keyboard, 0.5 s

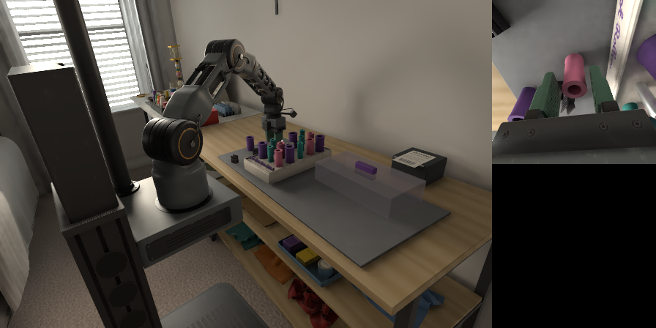R 83 447 1155, 0 100 0, 61 0 -79, 41. Base. Camera 510, -4 43 90, 100 8 0

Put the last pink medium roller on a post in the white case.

> d1 r7 s1 x18
